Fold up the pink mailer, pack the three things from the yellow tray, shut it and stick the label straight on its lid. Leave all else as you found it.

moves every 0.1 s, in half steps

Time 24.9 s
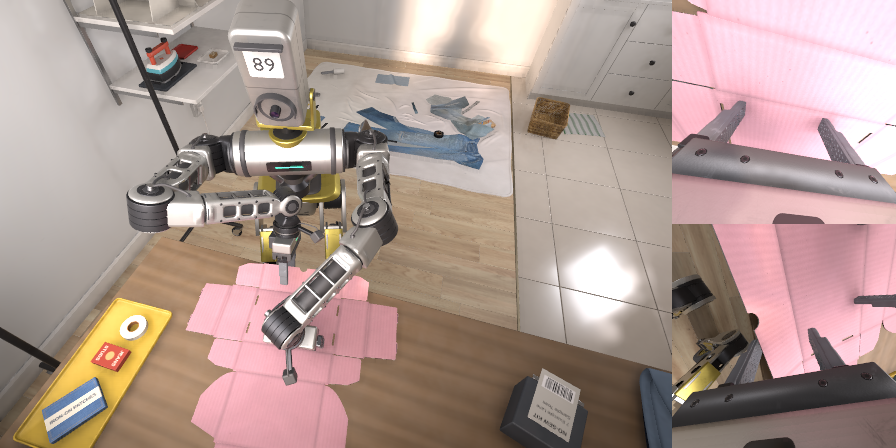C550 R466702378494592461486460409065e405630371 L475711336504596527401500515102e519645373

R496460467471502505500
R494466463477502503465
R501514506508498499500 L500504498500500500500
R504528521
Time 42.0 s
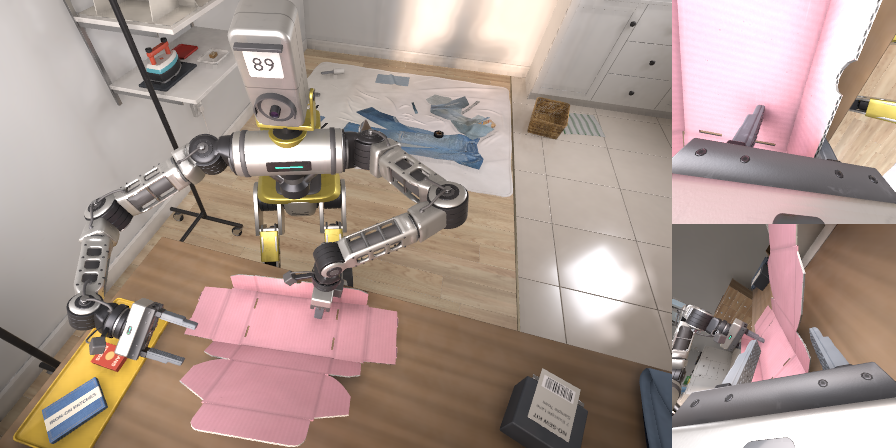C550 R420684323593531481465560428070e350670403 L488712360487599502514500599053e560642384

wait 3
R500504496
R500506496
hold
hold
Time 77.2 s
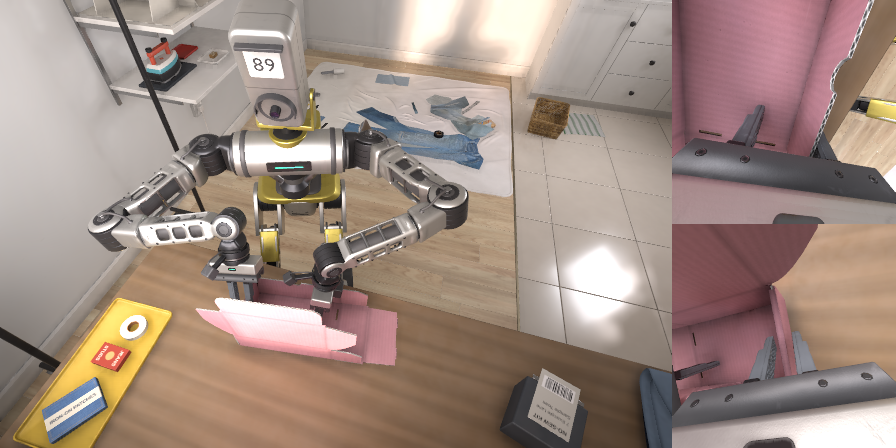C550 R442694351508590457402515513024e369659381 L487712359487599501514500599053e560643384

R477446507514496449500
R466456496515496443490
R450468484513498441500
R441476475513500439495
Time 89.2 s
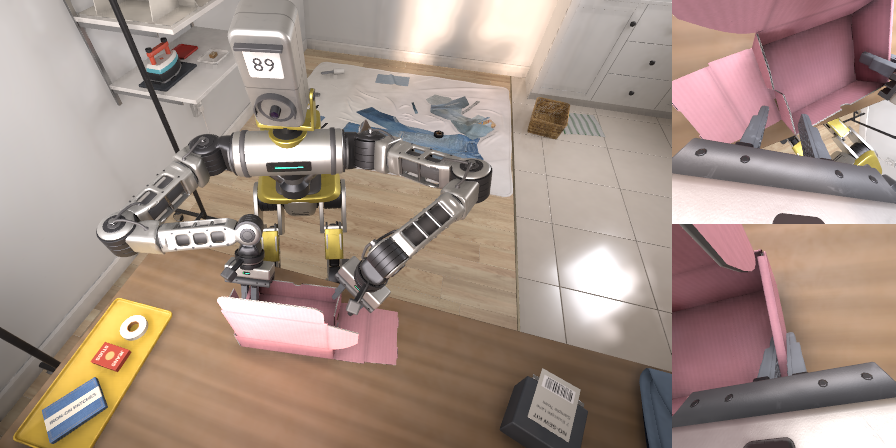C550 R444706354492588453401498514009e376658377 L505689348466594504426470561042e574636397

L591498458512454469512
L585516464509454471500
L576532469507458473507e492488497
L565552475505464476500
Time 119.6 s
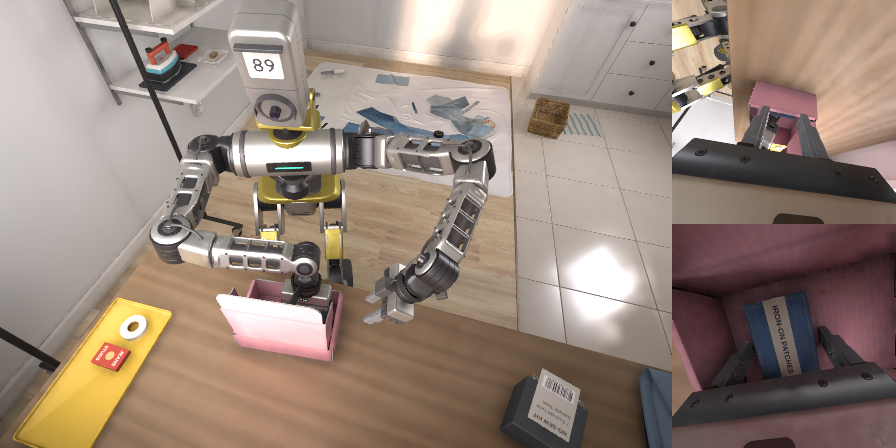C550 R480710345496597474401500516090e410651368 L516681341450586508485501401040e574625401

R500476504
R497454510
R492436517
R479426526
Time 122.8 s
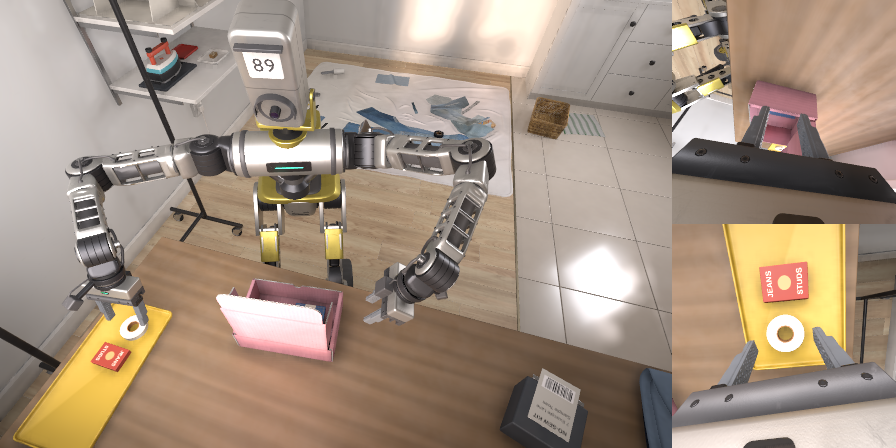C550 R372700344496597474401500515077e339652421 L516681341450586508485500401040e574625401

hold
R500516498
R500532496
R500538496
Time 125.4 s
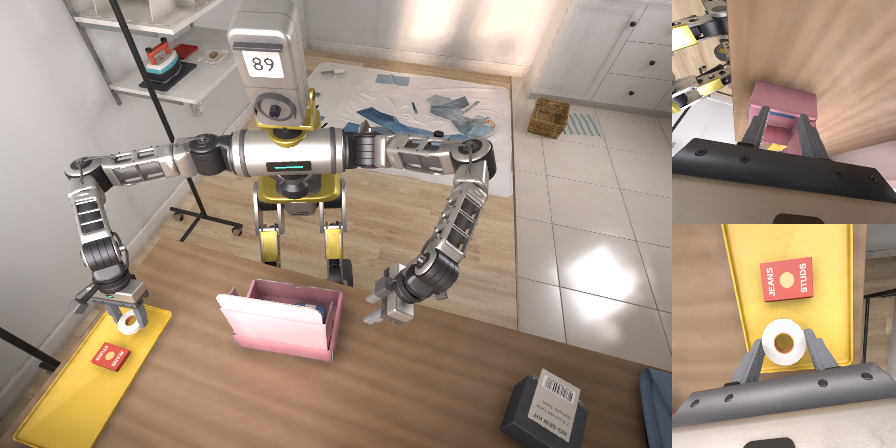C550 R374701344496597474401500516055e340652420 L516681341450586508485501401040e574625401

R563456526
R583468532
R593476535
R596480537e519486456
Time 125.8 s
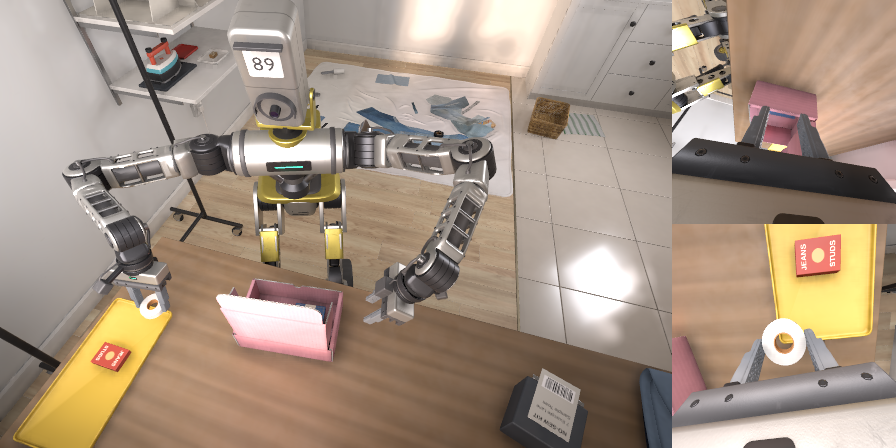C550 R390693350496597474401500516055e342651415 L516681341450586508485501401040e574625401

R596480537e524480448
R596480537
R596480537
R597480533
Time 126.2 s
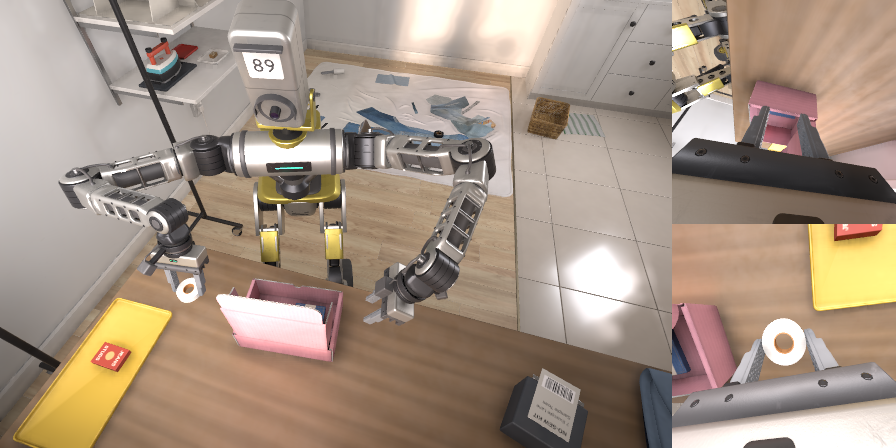C550 R411689359496597474401500516055e348647402 L516681341450586508485500401040e574625401

R597482529
R599488518e571472424
R600492504
R602496492
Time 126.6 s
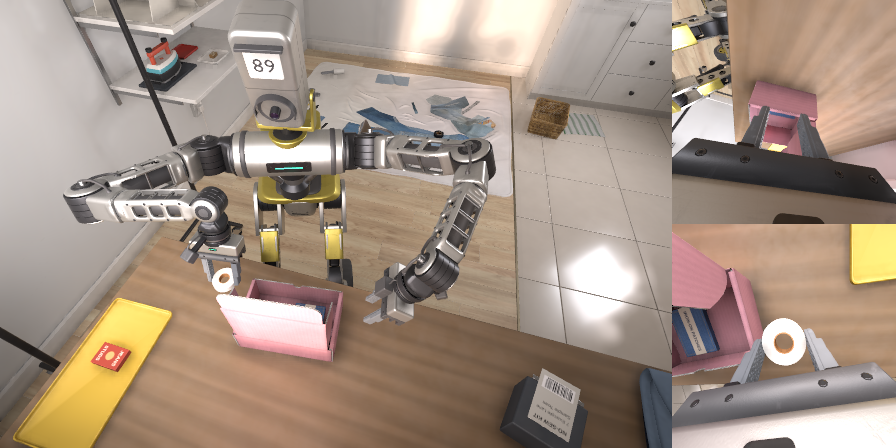C550 R433686363496597474401500516055e364641386 L516681341450586508485500401040e574625401

R601500484
R592508470
R581518459
R560538455
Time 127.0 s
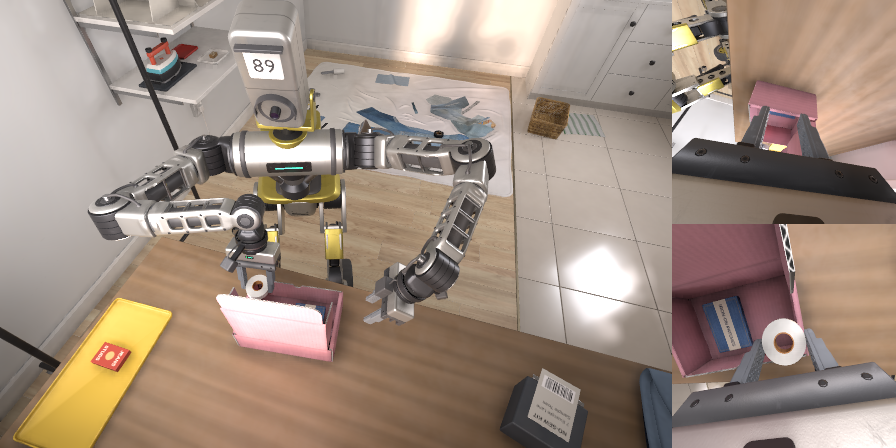C550 R453688357496597475401500516055e383640374 L516681341450586508485500401040e574625401

R539558456
R518572464
R507576475
R500566484
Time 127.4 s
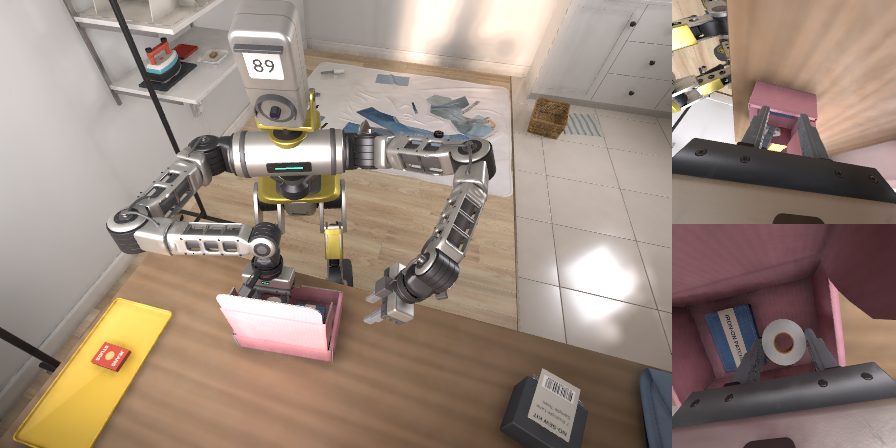C550 R459702350496597475401500516055e389648371 L516681341450586508485500401040e574625401

R499552492
R498534496
R498520498500500500517
hold
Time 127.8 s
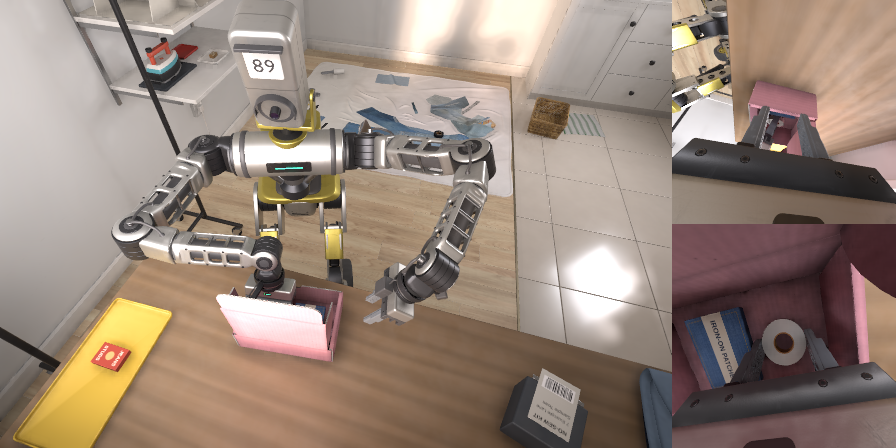C550 R459710348497597475401501516064e389652371 L516681341450586508485500401040e574625401

hold
R500500500
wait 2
R500488502e502484500
R499472506e502480500
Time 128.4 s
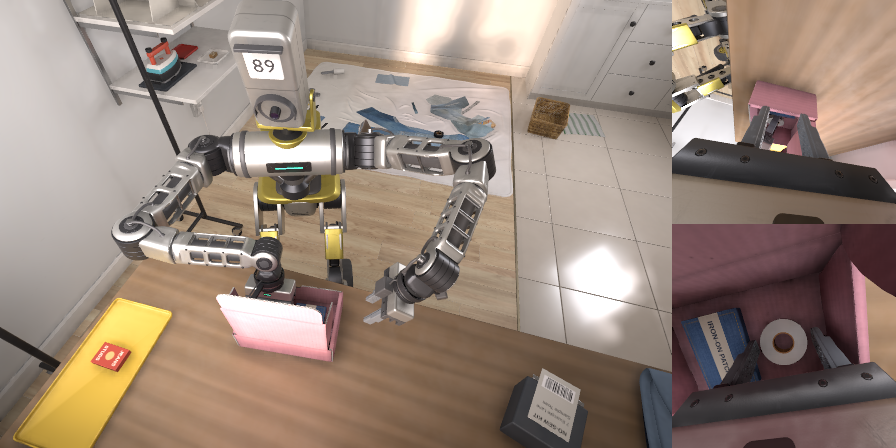C550 R459710349496597475401500516072e389651371 L516681341450586508485501401040e574625401

R501448512e498474502
R496430520e493462505
R488420531500500502500
R477422540500500502504
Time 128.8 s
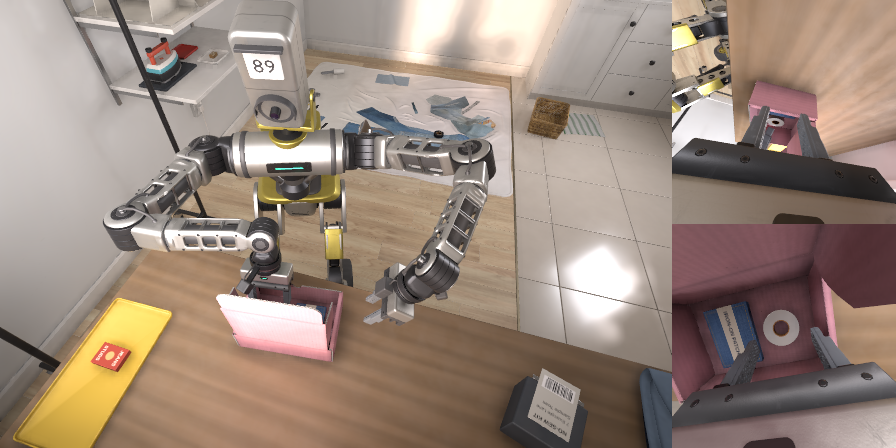C550 R458696353496597474401500515072e388644372 L516681341450586508485501401040e574625401

R457440541
R435462537502500500505
R416480530
R403494523500500500504
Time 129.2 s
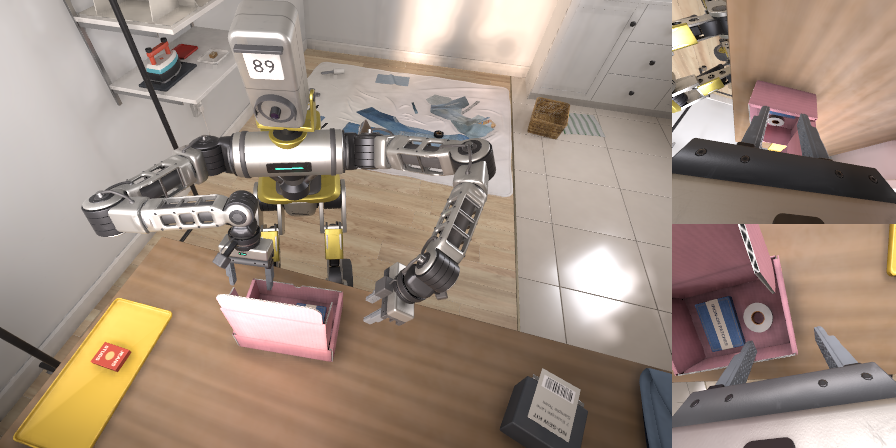C550 R445686361496597474401500515082e375640378 L516681341450586508485500401040e574625401

R398502510500502500500
R400504496
R404504477502504502500
R406506459500506502500
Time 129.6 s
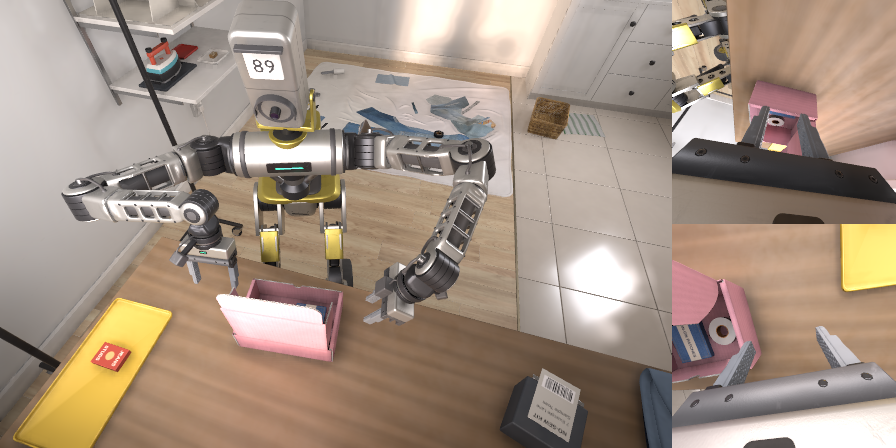C550 R423686360496597475401500517086e356644393 L516681341450586508485500401040e574625401

R407508449500506500500e455514555
R408506447500506500500e466506548
R410506445500506502500
R410506445500506502500
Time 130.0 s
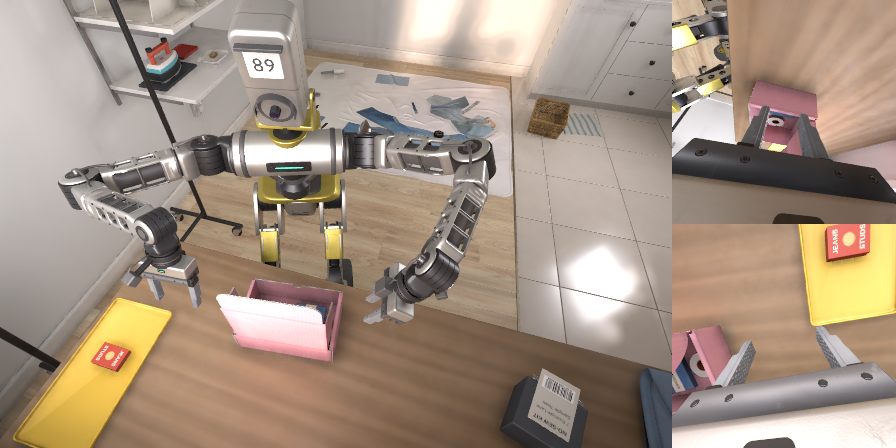C550 R403688348495597475402500521086e348646403 L516681341450586508485500401040e574625401

R410508445500506500500
R408506445500508500500
R410506445498508500500
R412506445498506502500
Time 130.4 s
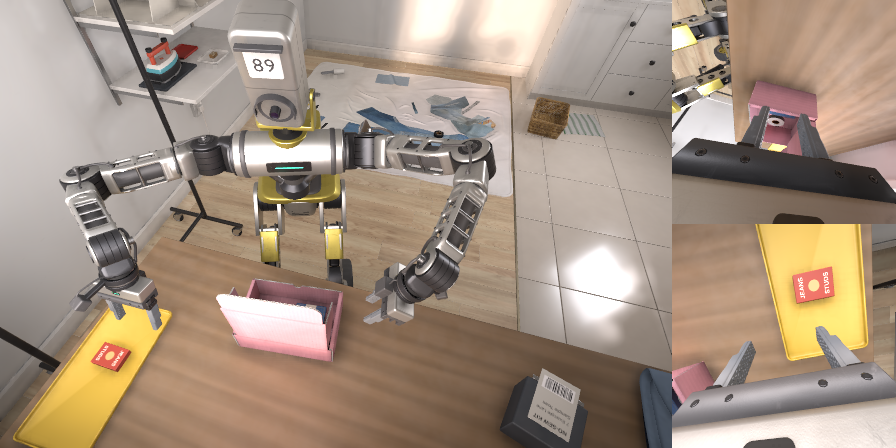C550 R383689336494597476404500526086e345649408 L516681341450586508485500401040e574625401

R415510448498506502500
R425518453
R444532465500504500500
R464542478
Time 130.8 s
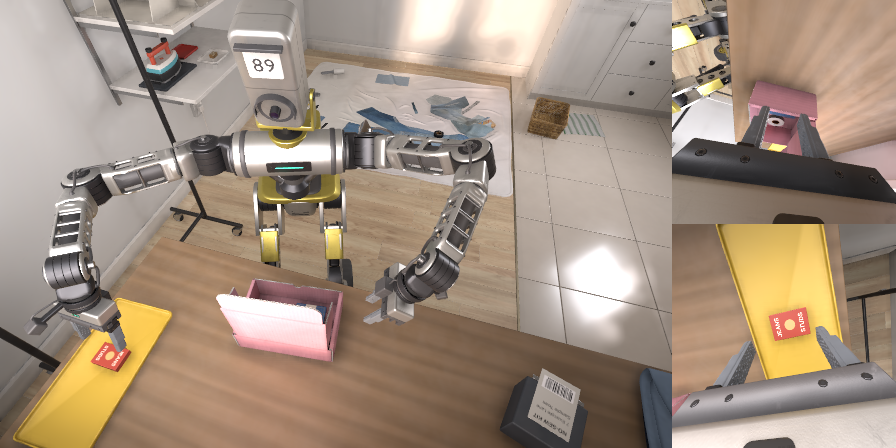C550 R367694327493597476404500530086e345650407 L516681341450586508485500401040e574625401

R485540488
R496528496
R502514500
hold
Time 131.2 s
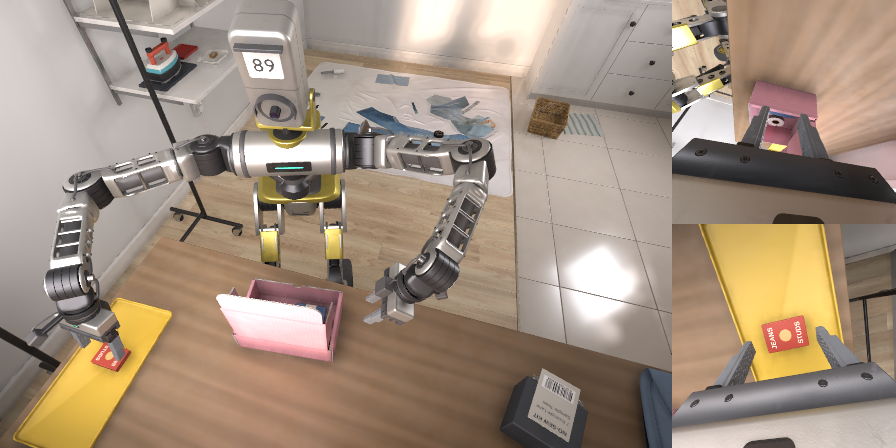C550 R365700325492597476405500530086e345652407 L516681341450586508485500401040e574625401

R500502500
hold
R500502500
R500516500
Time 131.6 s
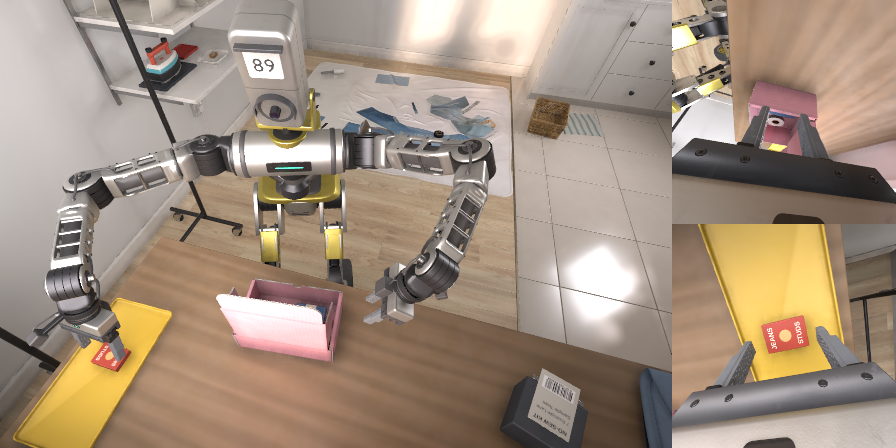C550 R365700325492597475405500530086e345652407 L516681341450586508485500401040e574625401

R500530500
R500538500
R500536498
R500530498500498500500e498500502
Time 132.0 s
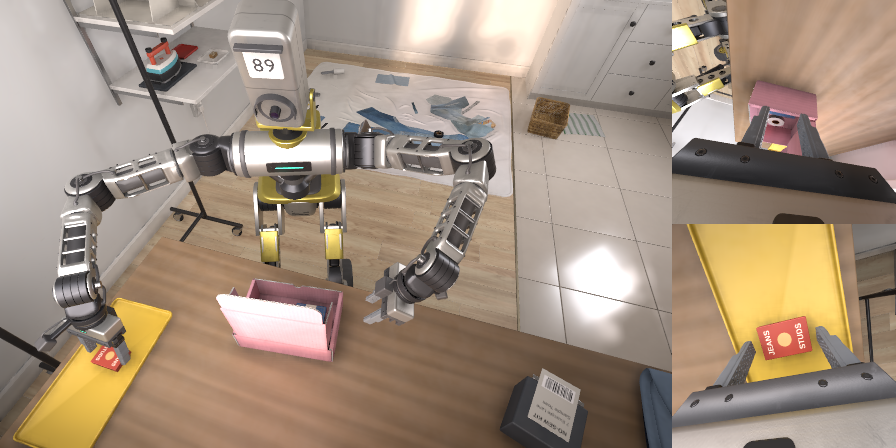C550 R365708325492597476405500530086e345654407 L516681341450586508485500401040e574625401

R500520500
R500508500
hold
hold
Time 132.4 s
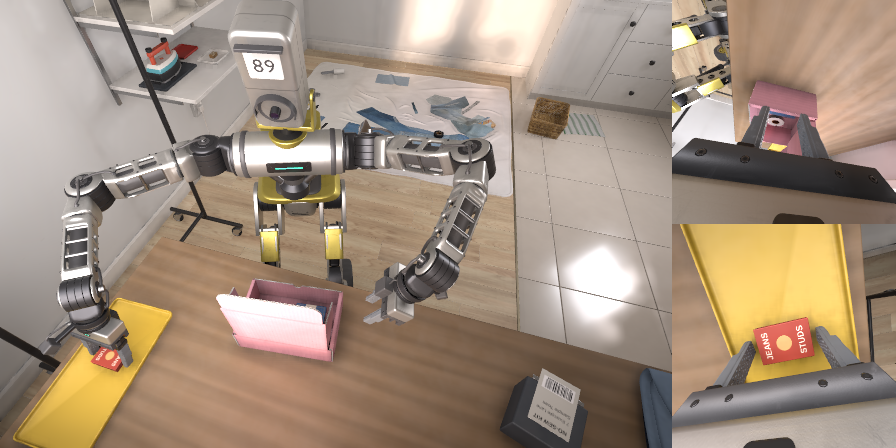C550 R365710325492597476404500529086e345654407 L516681341450586508485500401040e574625401

R500500500500500500460
R500500500500500500460
R500500500500500500460
R500500500500500500490
R500500500500500500490
R500500500500500500490
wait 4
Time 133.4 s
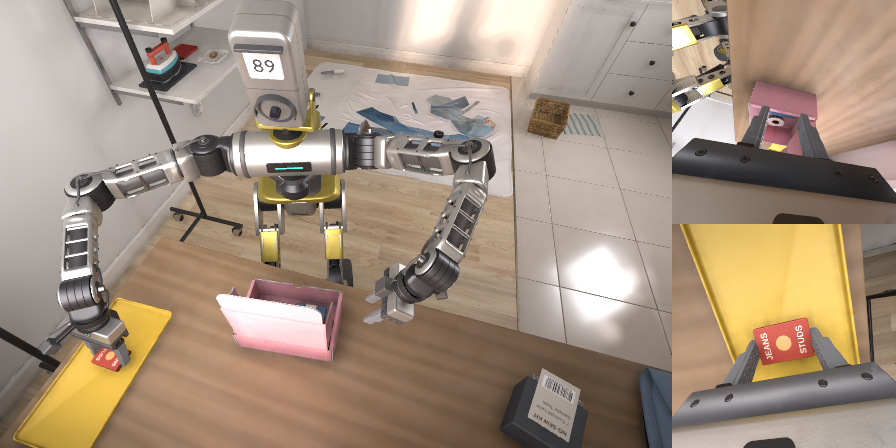C550 R365710325492597476404500529069e345654407 L516681341450586508485500401040e574625401

R500488500
R502474500
R507456505498500500500
R519444512
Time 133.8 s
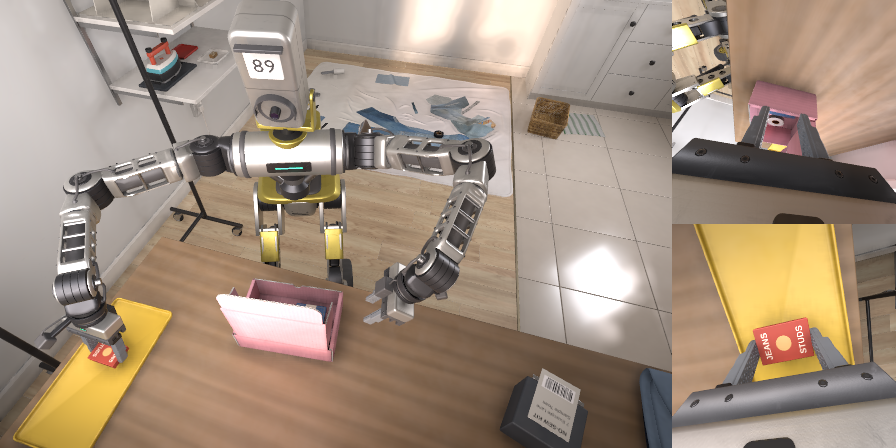C550 R366703326492596475404500529069e345653407 L516681341450586508485501401040e574625401

R537446525500498500500
R556456537500496500500
R571470547500494500500
R583480552502494500500
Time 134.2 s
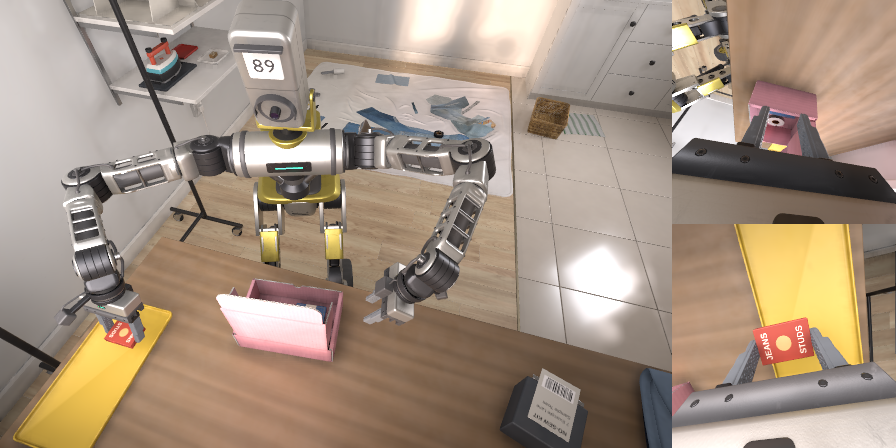C550 R379695334493596474403500526069e344650409 L516681341450586508485501401040e574625401

R586484554502494500500
R588484557
R588484557500494498500e512486481
R586484554500494498500
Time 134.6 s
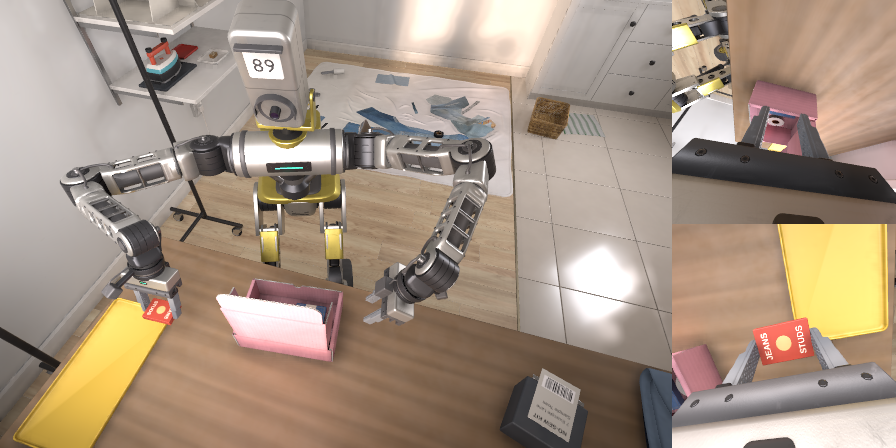C550 R398691346494596474402500522069e345649407 L516681341450586508485501401040e574625401

R586484554502494500500
R586484556502494500500
R588484555500494498500
R589486551500494498500
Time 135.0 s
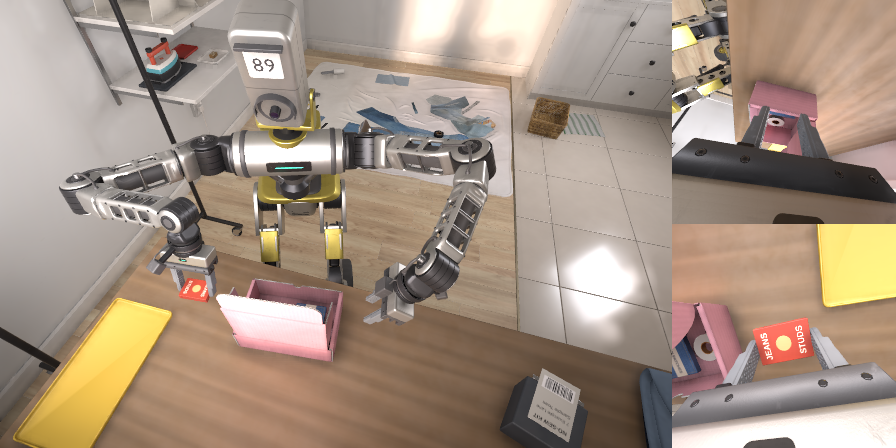C550 R417688359495596474402500518069e351646399 L516681341450586508485501401040e574625401

R590488539e556474438
R592490525502496500500
R596494507
R600498492
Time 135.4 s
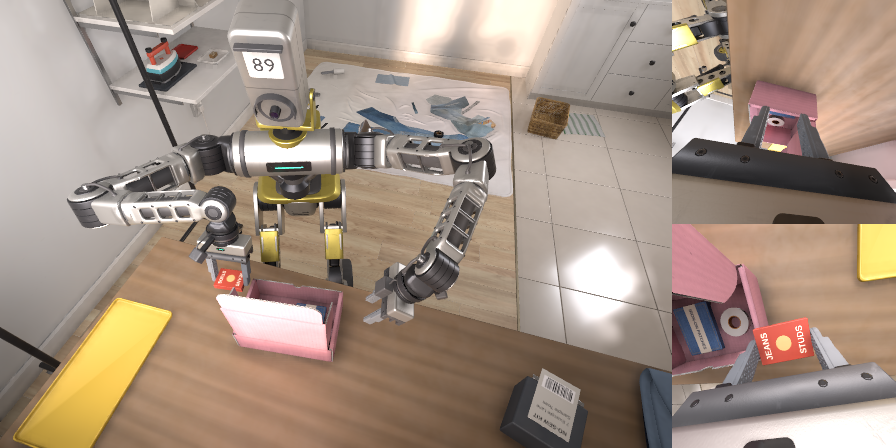C550 R437686363495597474401499516069e365641384 L516681341450587508485501401040e574625401

R600500486
R601500484
R599500479
R600504475
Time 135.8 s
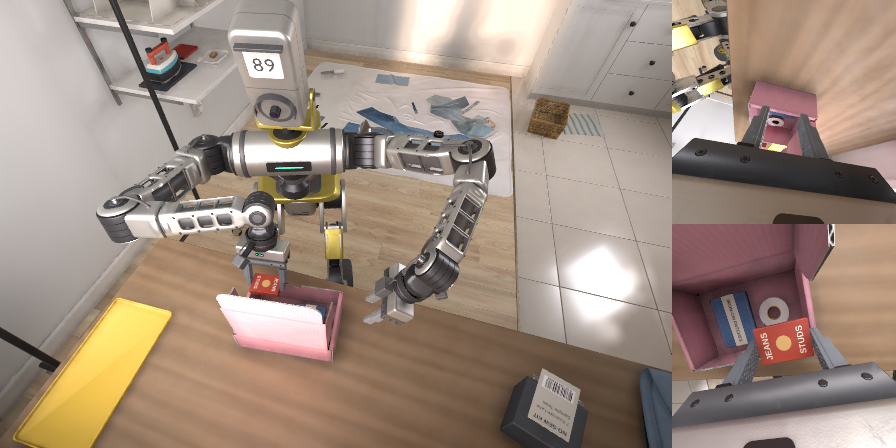C550 R459686359495597475401499516069e387639373 L516681341450587508485500401040e574625401

R595508467e593496477
R589512460e586500484
R574526456e568506490
R553544456e551522492
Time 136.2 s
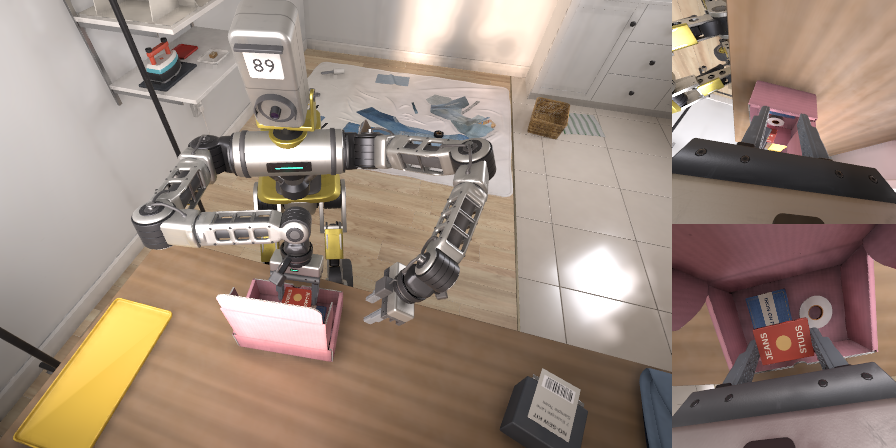C550 R477691351495597475401499516069e406640369 L516681341450586508485500401040e574625401

R530558463
R513566473
R504560482
R499548490
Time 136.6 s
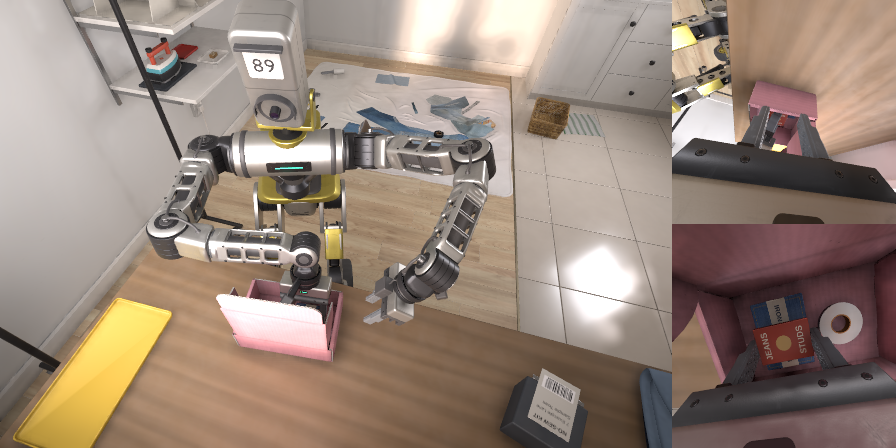C550 R480704346496597474401500516069e411647368 L516681341450586508485500401040e574625401

R498532496
R498518498500500500511
R500508498
hold
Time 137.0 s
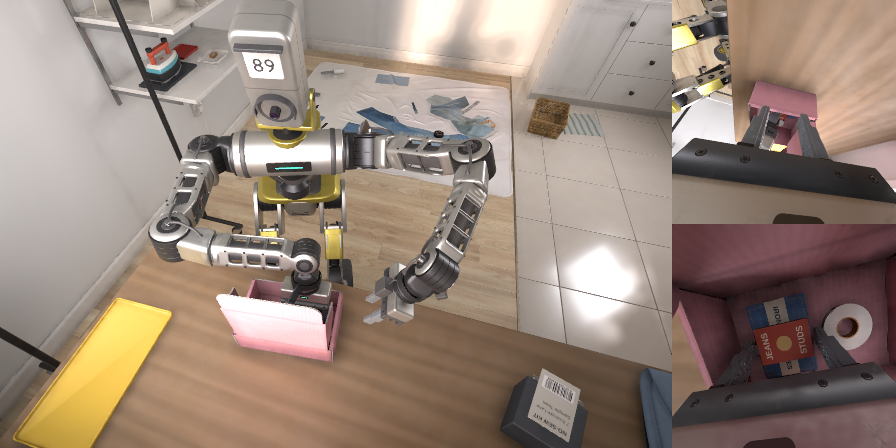C550 R480707345496597474401500516080e411649368 L516681341450586508485500401040e574625401

hold
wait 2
R500488502
R497472506
R490450515
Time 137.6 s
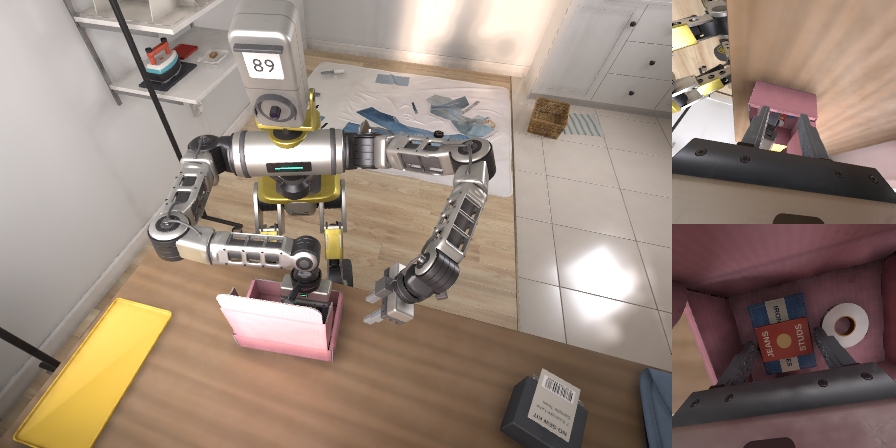C550 R480704346496596474401500516080e410648368 L516681341450586508485501401040e574625401

R481436526500500498500
R465428538500498498500
R447430544500496498496 L498500500500500500514
R429436540499490494500 L492500501498500498500
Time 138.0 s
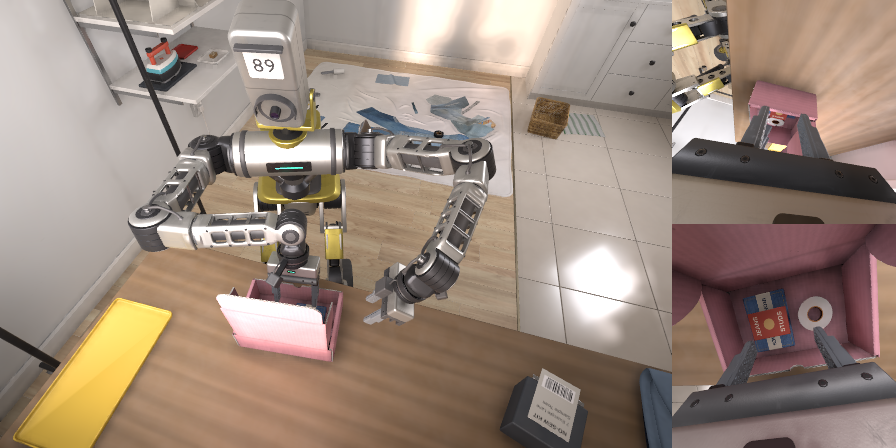C550 R472690353498596474401501514076e401641369 L516681341450586508485501401053e574625401

R415444534499482488494 L484502502498500496529
R404450525498474484500 L467504504499500494500
R399456516498468480494 L455506505499500494517
R396458514499464478500 L447510506499502492500
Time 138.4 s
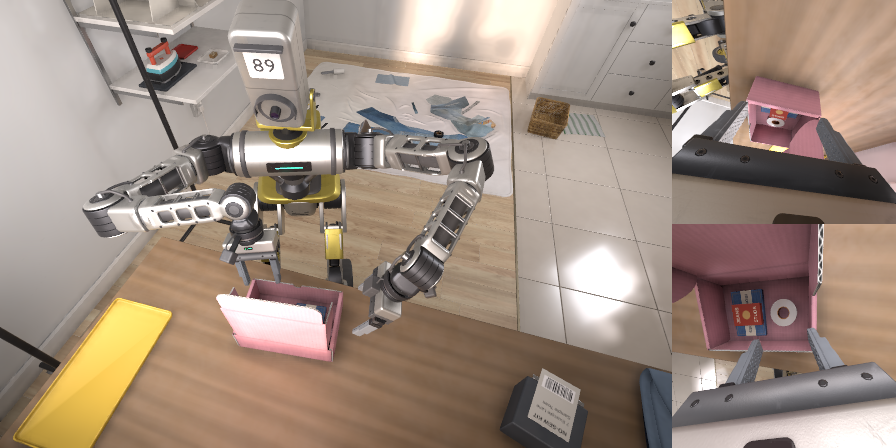C550 R453678359514595473401514496064e374640379 L510682342454588507485500401099e571623399

R398456512497462477496 L447518506499500492500
R413450504490458479500 L459524505499500494500
R430442492484454478500 L475528503498500496500
R448434478477448475500 L488524501
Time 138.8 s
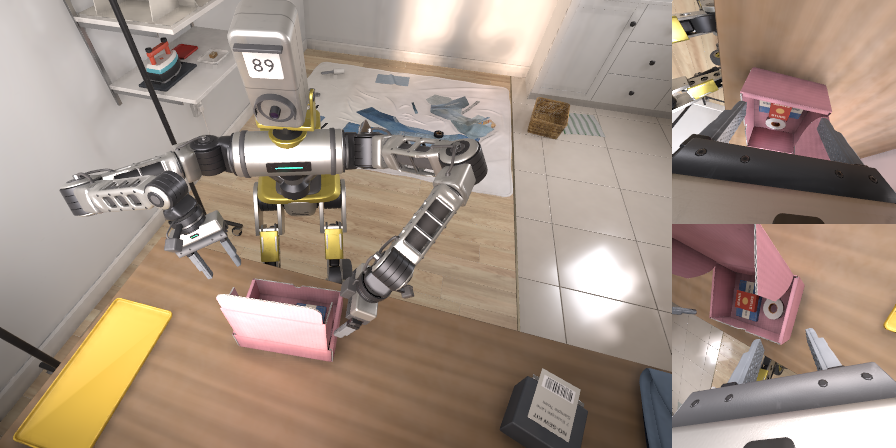C550 R434667359538589475411528464060e351646399 L501687343458591507484500401099e566622396

R463428470471444474497 L496518502
R472426464467440474500 L500508500
R476426461465440474500e492508513
R483432458465444476500e503506494
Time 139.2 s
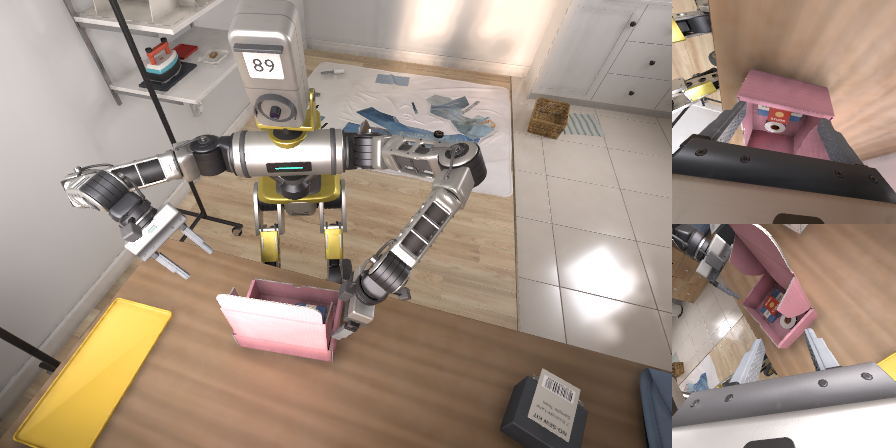C550 R427651352565573479442530425057e346649406 L500689343459591507484500401099e565622395

R491440457466452478500e513506477 L500500500
R502454452468462482500e520508466
R510466447470470484500e525504463
R518476446471476487500e529506457
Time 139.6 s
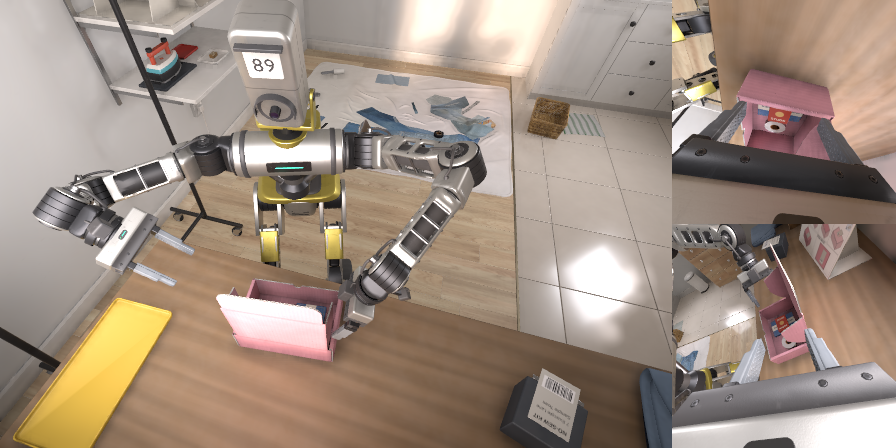C550 R426640342580558485472516405057e350650399 L500689343458591506484500401099e565622395

R524482450475480489500e531506459
R533496460481484492500
R540506470487490494500
R534512482
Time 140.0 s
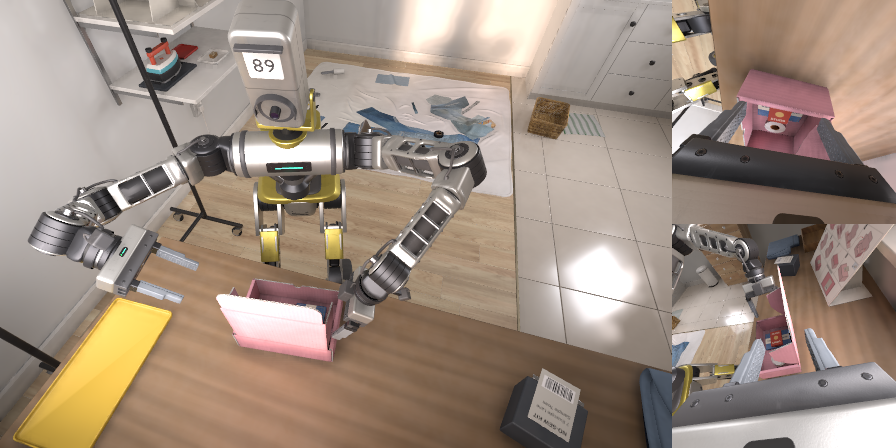C550 R433639333586550488484503401057e356652391 L500689343458591507484500401099e565622395

R525512493
R514508500
R504504500500500500500
hold
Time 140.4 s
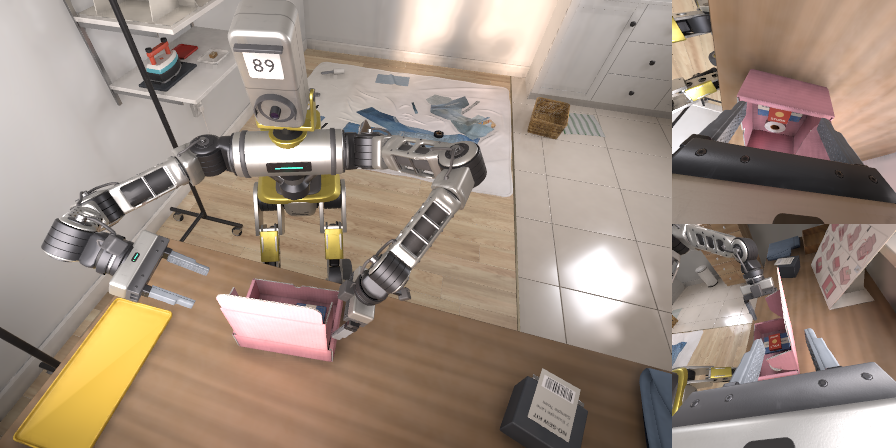C550 R437641332586550488485502401057e357653390 L500689343458591507484500401099e565622395

hold
R514508498500500500497 L500512500
R531518496 L500524500
R539522494 L500532500
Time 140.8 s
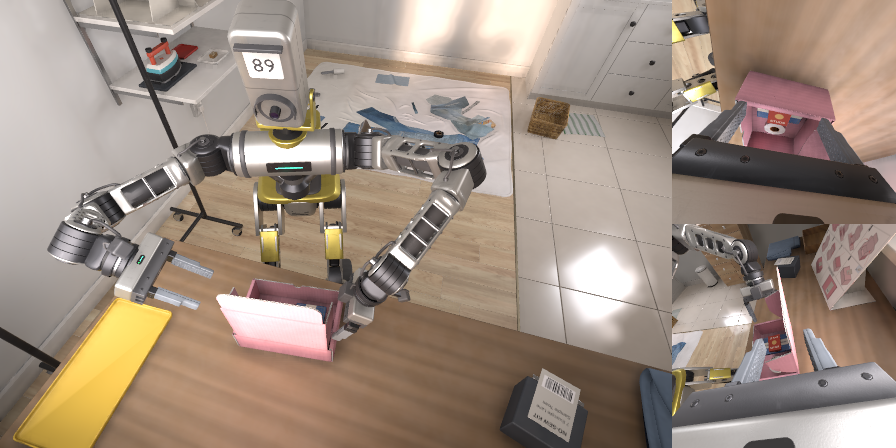C550 R440643331586550488485502401054e359653389 L500691343459591507484500401099e566623394

R537520494500502500496 L500530498
R535520494 L500528500
R533520494498500500460 L502530500
R523514495500500500460 L502532498
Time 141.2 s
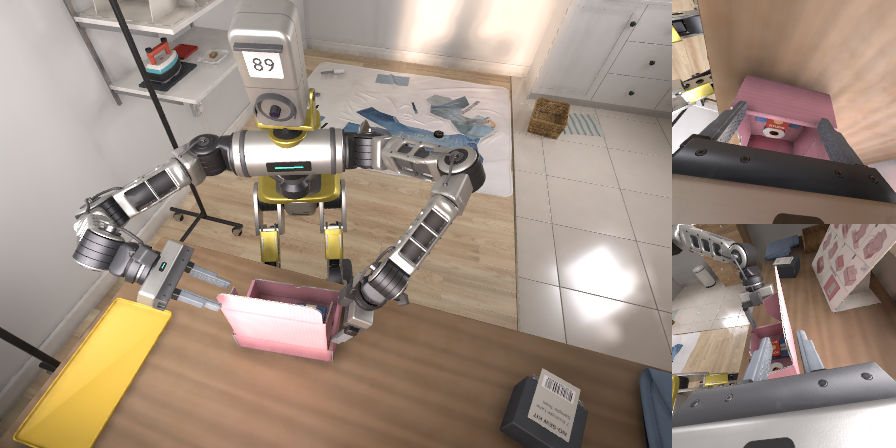C550 R447647331586550487484502401020e361655387 L500694343457590507484500401099e566625393

R508506497500500500480
hold
hold
hold
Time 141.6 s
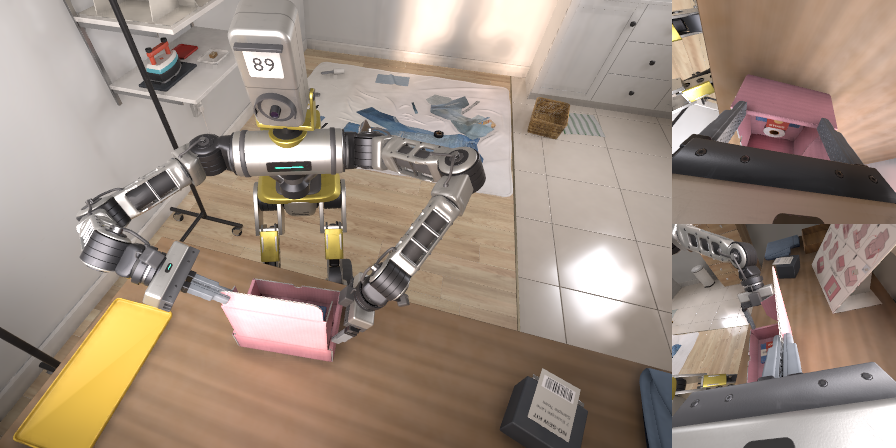C550 R449647331586550486484501401002e361655387 L500694343457590507484500401099e566626393

hold
R500502498494500501500
R500502502486498502500
R501504508471498505500
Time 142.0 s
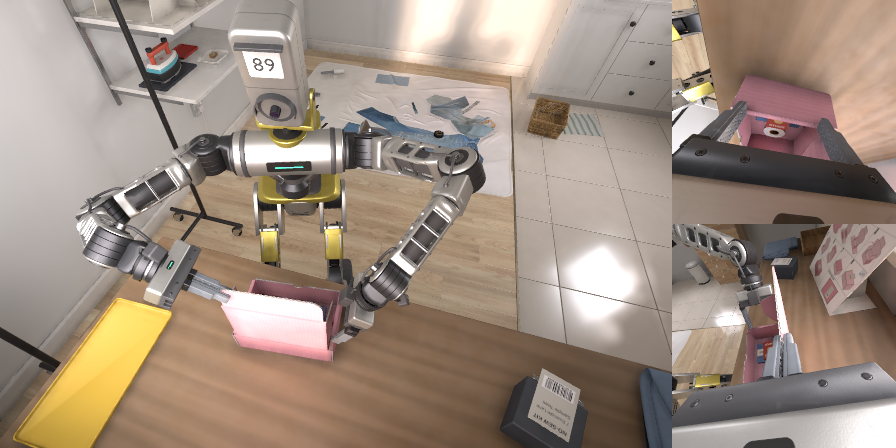C550 R449647331585550482483494402002e361656387 L500694343456590507484500401099e566626393

R501506512457498507500
R502508516446498510500
R502510516442500511500
R502514516438500511500
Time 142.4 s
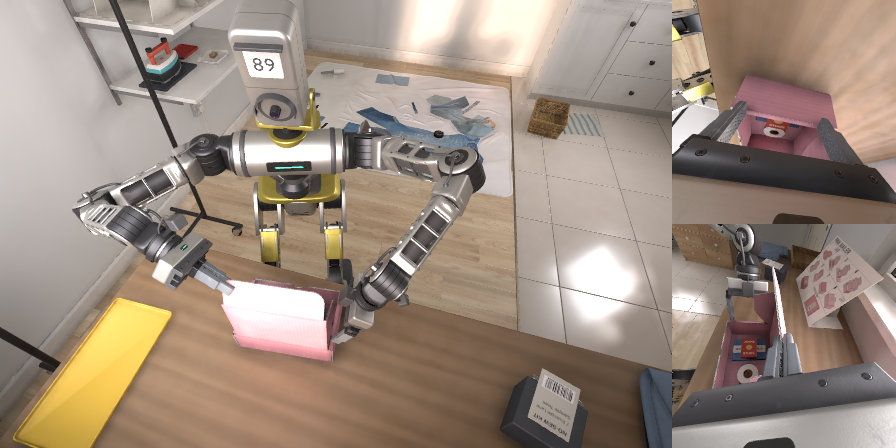C550 R449648336582544463485455412002e355657394 L500694343456590507484500401099e566626393

R500516514436498511500
R501520512438498513500
R501520510438498511500
R501524508438500511500e479510538
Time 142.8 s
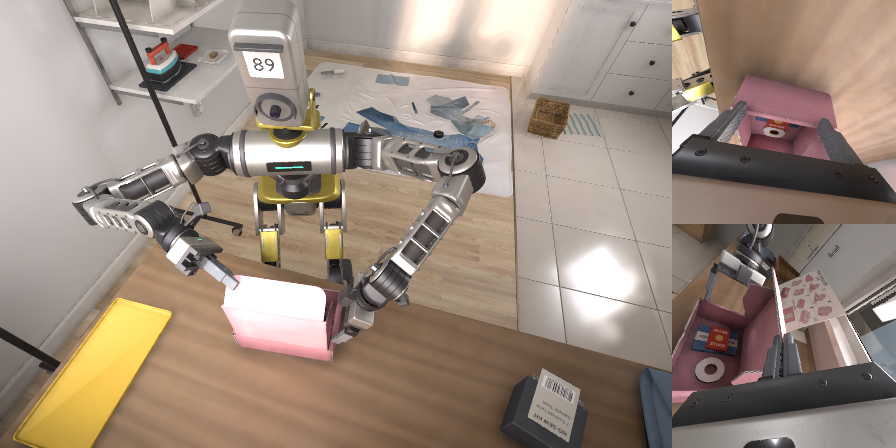C550 R450651339579529445489419442002e349660402 L500694343456590507484500401099e566626393

R499524506438500513500
R499526506438498513500
R500526504440498511500
R500524502444498512500
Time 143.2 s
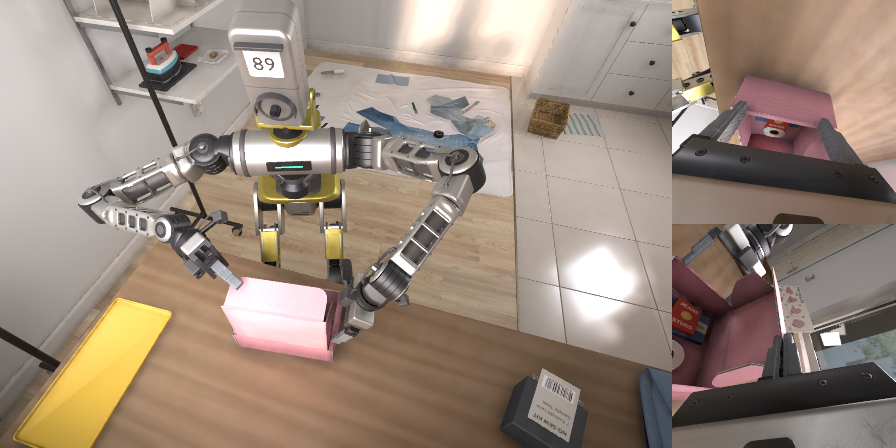C550 R450656341577507437496401484002e346666409 L500694343456590507484500401099e566626393

R500522502450498510500
R500518500465498508500
R498510498483498506500e505530509
R497498492514500500500e501496494
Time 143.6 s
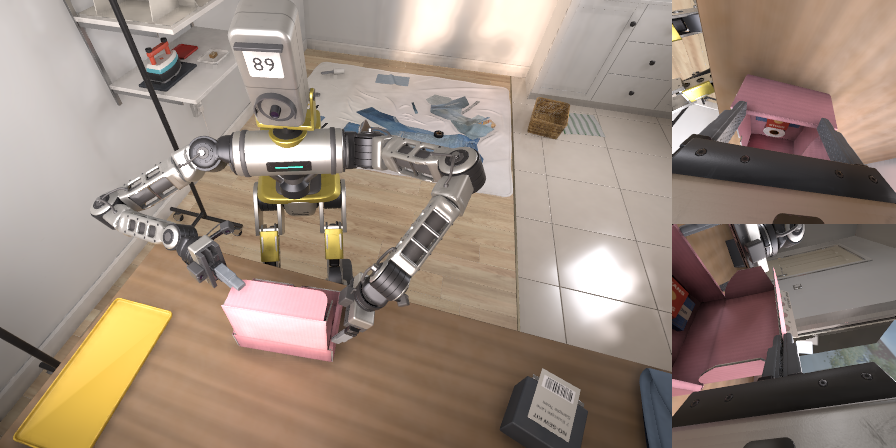C550 R450658341577498437500400504002e347676412 L500694343456590507484500401099e566626393

R497488490541500493500e494458483
R497484490555500490500e497444477
R497482490557500491500e501454476
R497484490557500491500
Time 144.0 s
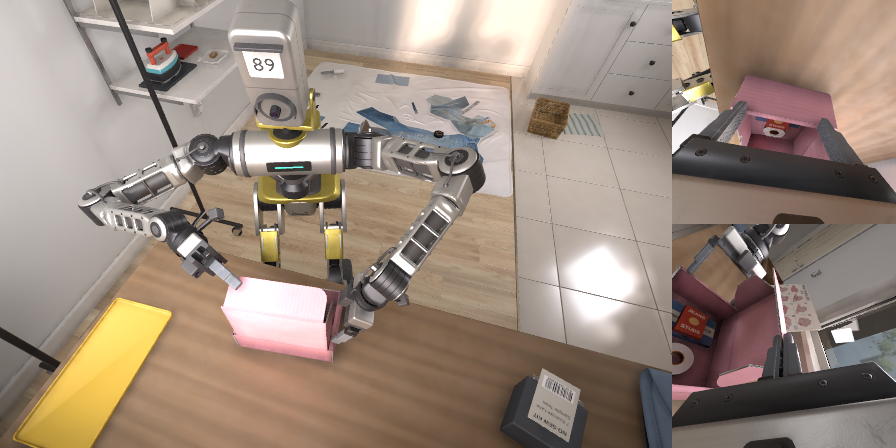C550 R450654340578518440494407464002e347666407 L500694343456590507484500401099e566626393

R497484492553500492528
R499492494535500496500
hold
R500502496
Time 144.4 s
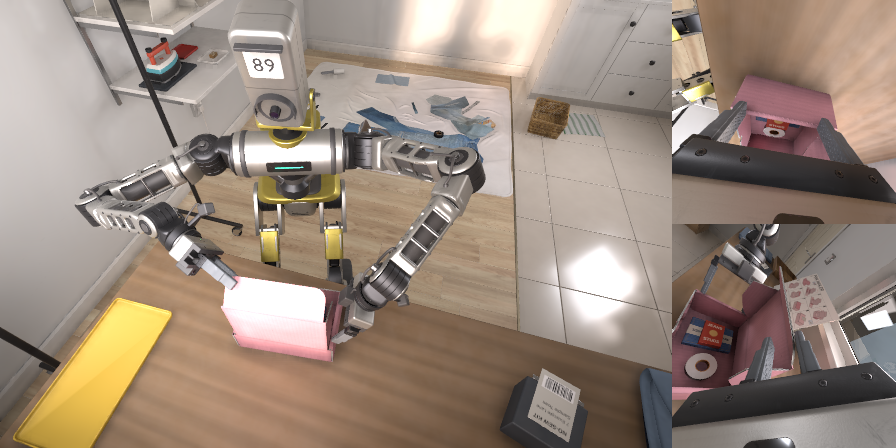C550 R450652340579527445492416446030e348663403 L500694343457590507484500401099e566626393

hold
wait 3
R501504494
hold
hold
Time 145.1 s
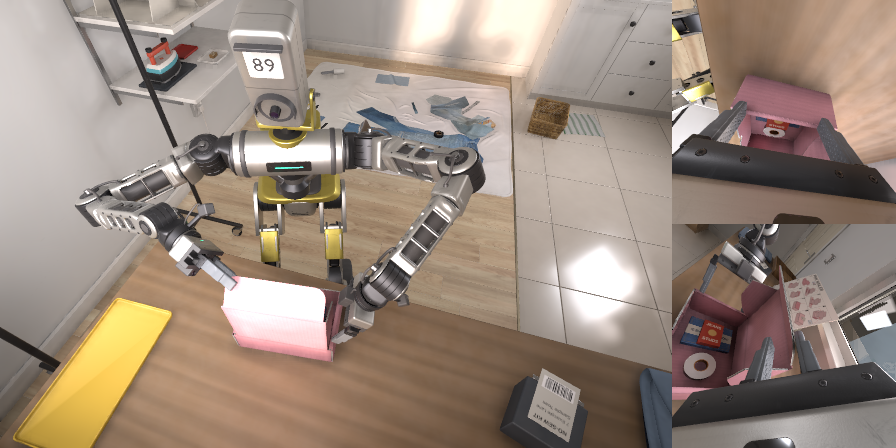C550 R450652339579527445492416447030e348663403 L500694343457590507484500401099e566626393

hold
R494500503502500498500
R483496510504500498503
R470486519508504501500
